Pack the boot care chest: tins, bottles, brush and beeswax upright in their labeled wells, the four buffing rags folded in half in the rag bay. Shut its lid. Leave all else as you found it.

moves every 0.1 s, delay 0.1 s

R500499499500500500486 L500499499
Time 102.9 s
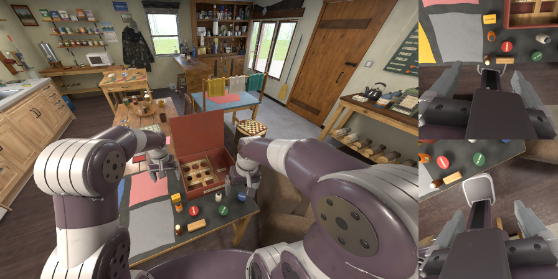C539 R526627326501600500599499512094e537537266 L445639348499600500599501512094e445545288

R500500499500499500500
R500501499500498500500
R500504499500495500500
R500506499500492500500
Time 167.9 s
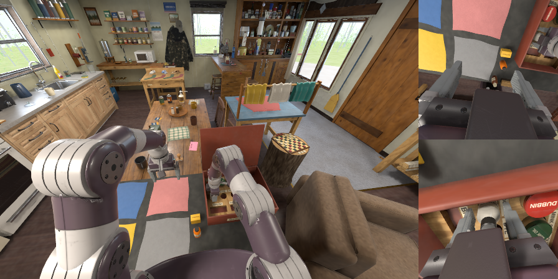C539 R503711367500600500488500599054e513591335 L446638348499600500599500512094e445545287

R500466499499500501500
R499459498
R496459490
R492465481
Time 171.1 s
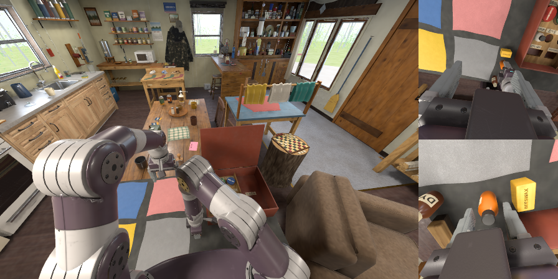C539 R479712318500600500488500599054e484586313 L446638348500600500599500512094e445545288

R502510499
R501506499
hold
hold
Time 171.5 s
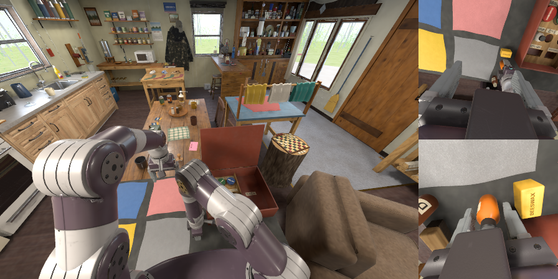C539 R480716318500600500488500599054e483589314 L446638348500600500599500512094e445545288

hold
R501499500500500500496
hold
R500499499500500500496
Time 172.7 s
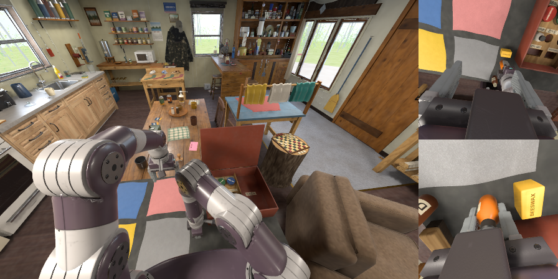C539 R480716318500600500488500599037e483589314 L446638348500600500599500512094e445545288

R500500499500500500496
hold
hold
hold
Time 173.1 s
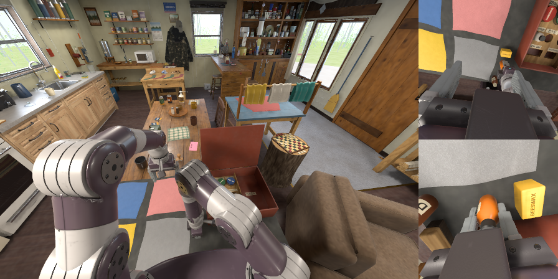C539 R480716318500600500488500599037e483589314 L446638348500600500599500512094e445545288

hold
R500496499
R500491499
R501482499
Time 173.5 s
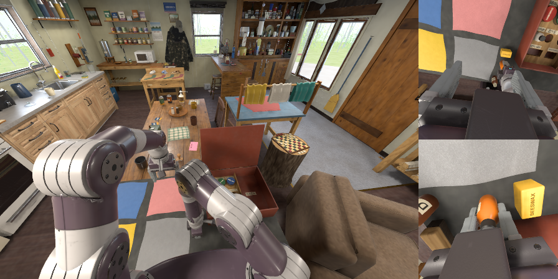C539 R480714318500600500488500599037e484588313 L446638348500600500599500512094e445545288

R501474500
R501465499
R501458499500500500500
R500455499
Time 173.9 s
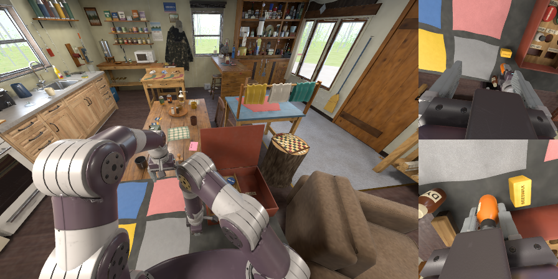C539 R480700318500600500488500599037e488574309 L446638348500600500599500512094e445545288

R501455500500500500500
R505457504
R512461510
R521473519
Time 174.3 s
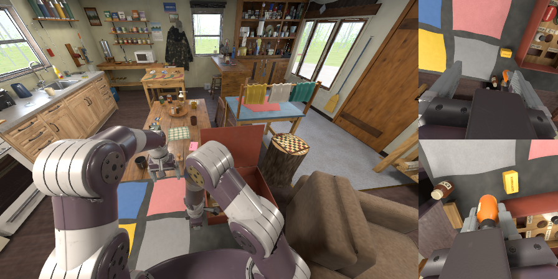C539 R482683320500600500488500599037e498560303 L446638348500600500599500512094e445545288

R529486526500500500500
R533495530
R534498530
R533499530
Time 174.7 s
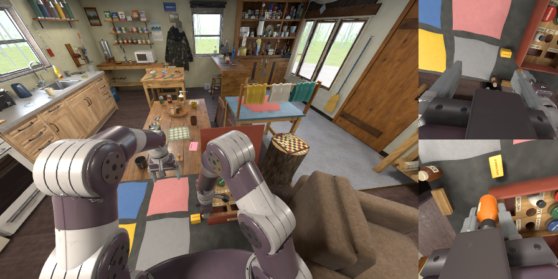C539 R495679332499600500488500599037e509557309 L446638348500600500599500512094e445545288

R533499530
R534500530
R535500530
R534500531
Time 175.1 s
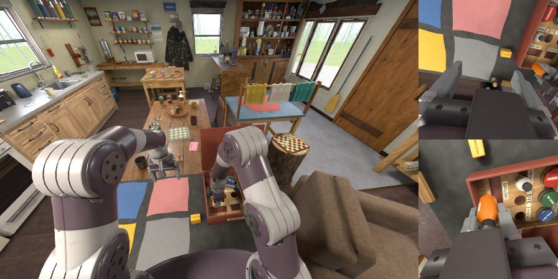C539 R509679344499600500488500599037e519559316 L446638348500600500599500512094e445545288

R534499531
R534500531
R533500531
R533502530
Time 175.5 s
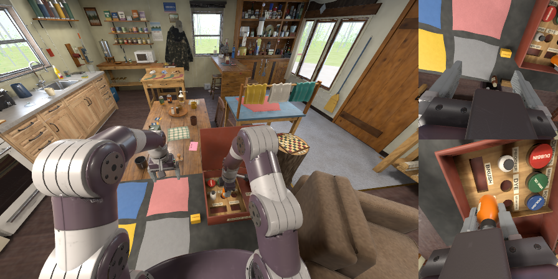C539 R523679357499600500488500599037e528562322 L445638348500600500599500512094e445545287

R533505529
R529516526
R523526521
R516529515
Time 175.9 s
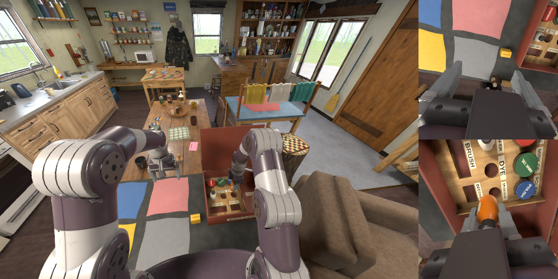C539 R535685368499600500488500599037e535570329 L445638348499600500599500512094e445545287

R511525509
R506517505
R503510502
R501504500
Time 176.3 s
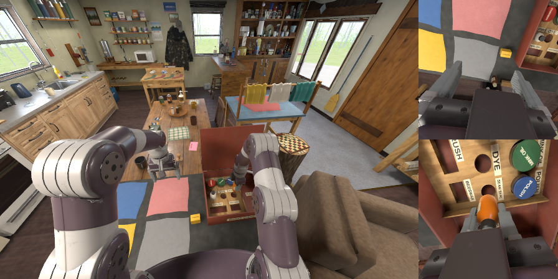C539 R538694371500600500488500599037e537577333 L445638347499600500599501512094e445545287

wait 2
R500499499
hold
R500501499
R500503499
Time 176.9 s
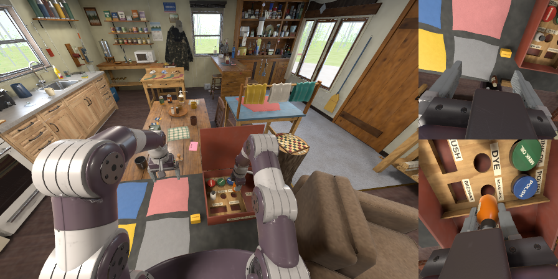C539 R538694371500600500488500599037e537578334 L445638348499600500599501512094e445545287

R500504499
R500505499
R500505499
R500504499
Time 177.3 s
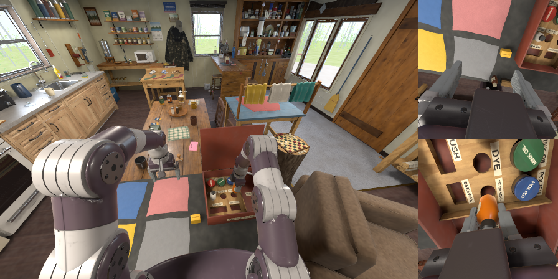C539 R538697371500600500488500599037e538580335 L445638348499600500599501512094e445545287

R500504499
R499505499
R499505499
R500504499
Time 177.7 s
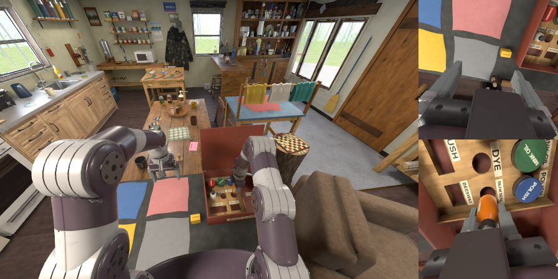C539 R538699371500600500488500599037e537582336 L445638348499600500599501512094e445545287

R500504499
R500505499
R500505499
R500504499
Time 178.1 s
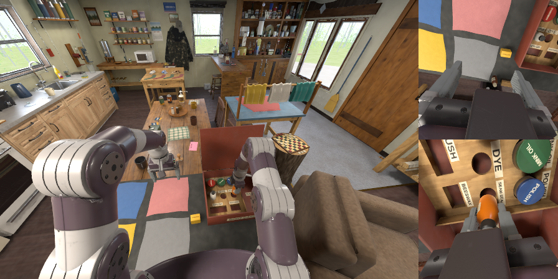C539 R538702371500600500488500599037e537584337 L445638348499600500599501512094e445545287

R500504499
R499505499
R499505499
R500504499
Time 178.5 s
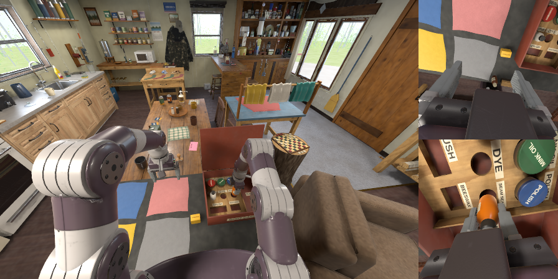C539 R538704371500600500488500599037e537586337 L445638348499600500599501512094e445545287

R500504499
R500505499
R500505499
R500504499
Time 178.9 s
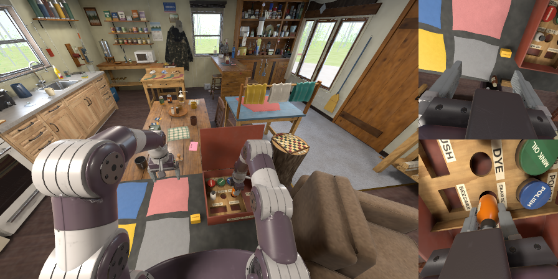C539 R538707371500600500488500599037e537588338 L445638348499600500599501512094e445545287

R500504499
R500505499
R500505498
R500505499
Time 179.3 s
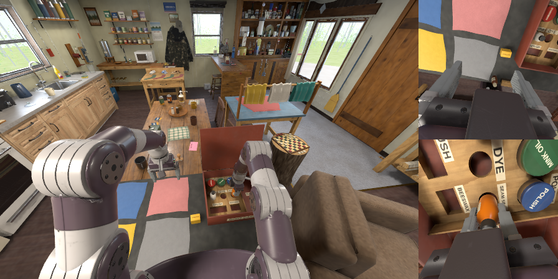C539 R538709371500600500488500599037e538590339 L445638348499600500599501512094e445545287

R500504499
R500505499
R500505499
R500505499
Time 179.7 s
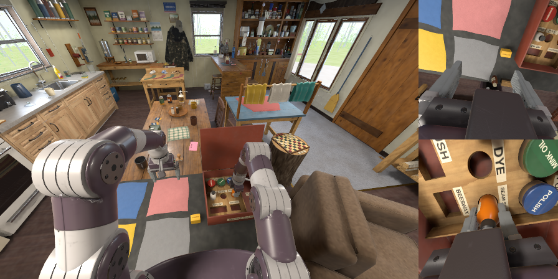C539 R538712371500600500488500599037e538592340 L445638348499600500599501512094e445545287

R500504499
R500504499
R500505499
R500504499
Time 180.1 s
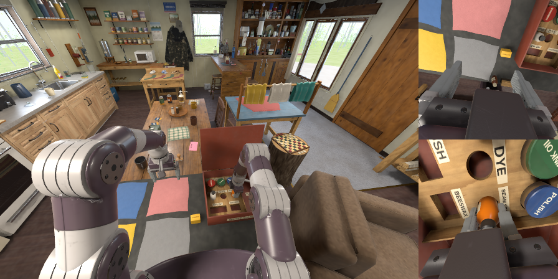C539 R538714371500600500488500599037e538594340 L446638348499600500599500512094e445545287

R500499499
hold
hold
hold
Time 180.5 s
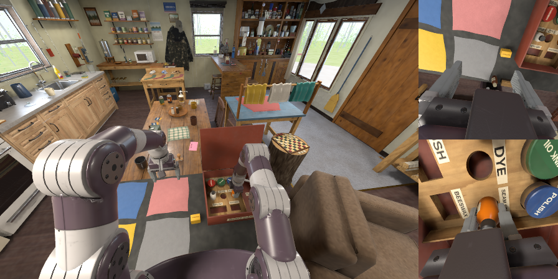C539 R538714371500600500488500599037e537594340 L445638348499600500599501512094e445545287

hold
hold
R500499499500500500517
hold
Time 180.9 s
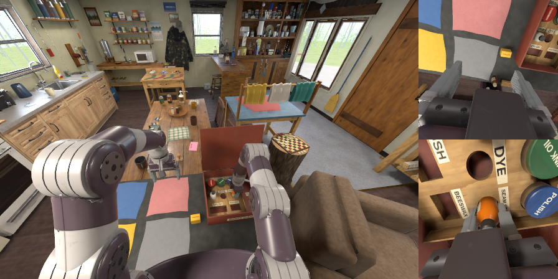C539 R538714371500600500488500599048e538594340 L445638348499600500599501512094e445545287

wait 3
R500499499
hold
hold
R500493499
R500484499
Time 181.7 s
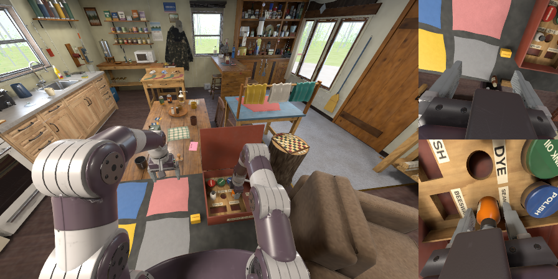C539 R538713371500600500488500599054e537593340 L445638347499600500599501512094e445545287

R500471499
R499461499
R499456499
R500458499
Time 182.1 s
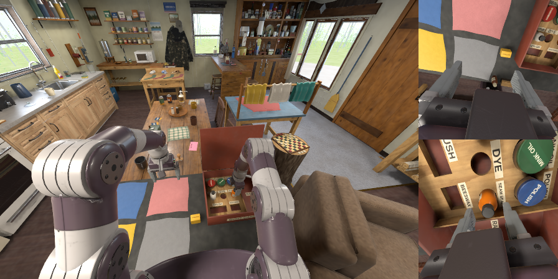C539 R538698371500600501488499599054e537581335 L445638347499600500599501512094e445545287

R500468499499500499500
R500479499
R500490499
R500496499
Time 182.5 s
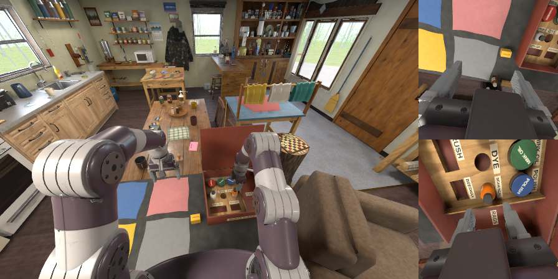C539 R538689371501600500488500599054e537574331 L445638348499600500599501512094e445545288

hold
hold
B499500500
B490500500
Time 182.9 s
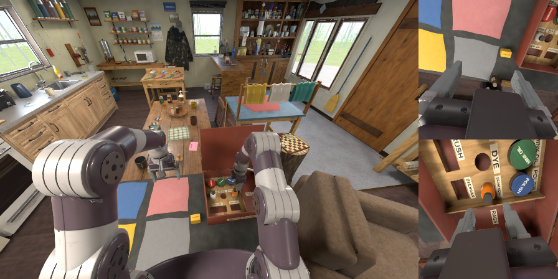C539 R538689371501600500488500599054e537574331 L445638348499600500599501512094e445545287

B475500500
B461500500
B455500500
B457500500
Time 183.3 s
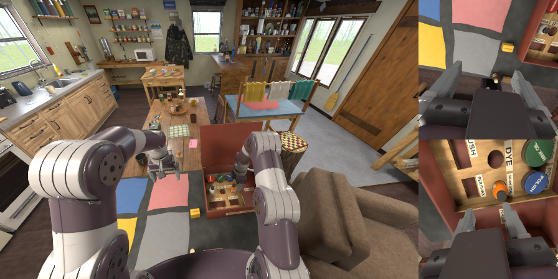C539 R539688370501600500488500599054e537573330 L446638346499600500599501512094e445545285

B469500500
B486500500
hold
hold
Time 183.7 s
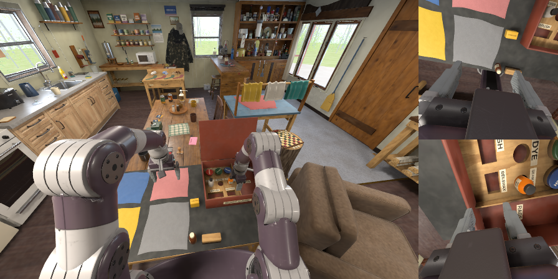C539 R538688373501600500488500599054e537574334 L445638349499600500599501512094e444545290

hold
hold
hold
hold
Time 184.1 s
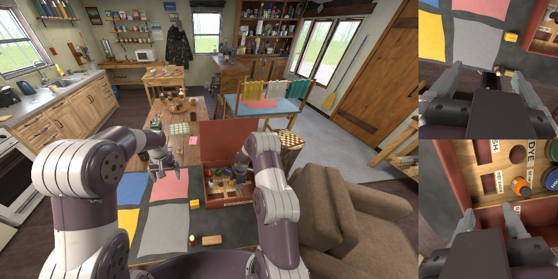C539 R538688371501600500488500599054e537574331 L446638347499600500599501512094e445545287

hold
hold
hold
hold
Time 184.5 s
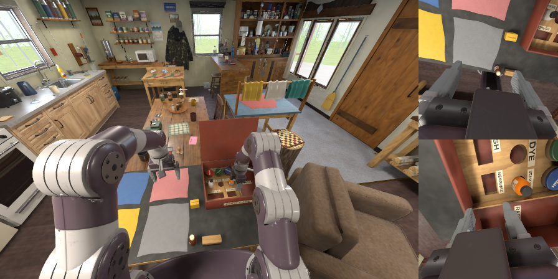C539 R538689371501600500488500599054e537574331 L445638347499600500599501512094e445545287

R497498495
R493499491
R487499486
R481499481
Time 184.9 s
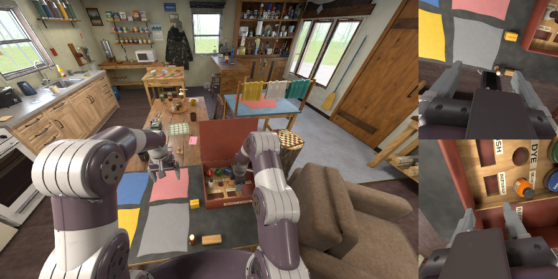C539 R535689368501600500488500599054e535573330 L445638348499600500599501512094e445545287

R475499475
R470499469
R468499466
R467499466
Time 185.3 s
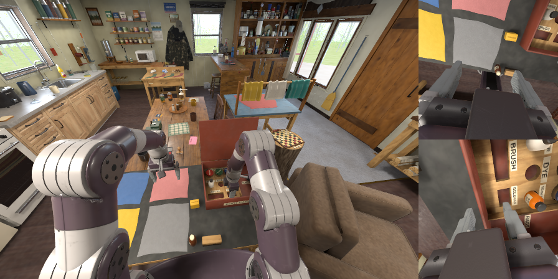C539 R523689357501600500488500599054e527569326 L446638348499600500599501512094e445545287

R467499467
R468500467
R468500466
R467499465
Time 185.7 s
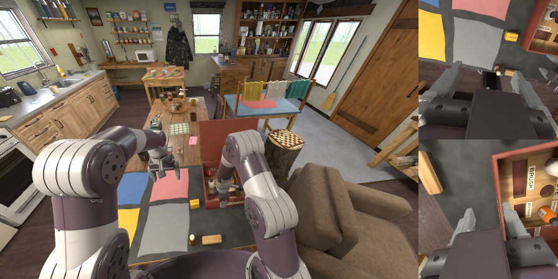C539 R509689344501600500488500599054e517566320 L446638348499600500599501512094e445545288

R467499466
R467499467
R467499467
R467500467
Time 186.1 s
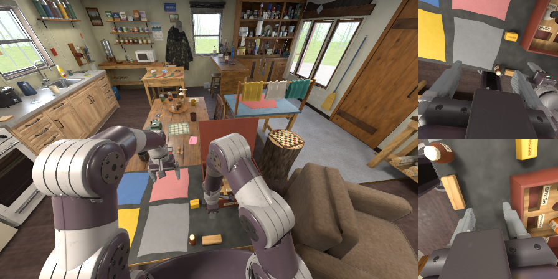C539 R495689330501600500488500599054e505564313 L446638348499600500599501512094e445545288

R467500466
R468500467
R468501467
R470504468
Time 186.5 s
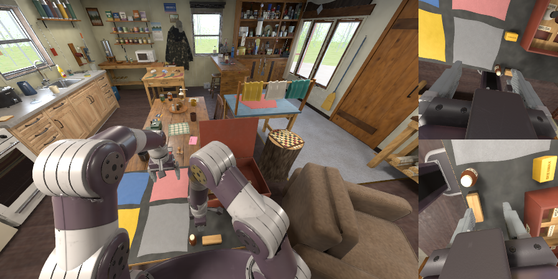C539 R481689317501600500488500599054e494565303 L446638348499600500599501512094e445545288

R478511475
R488517484
R496516491
R499510495
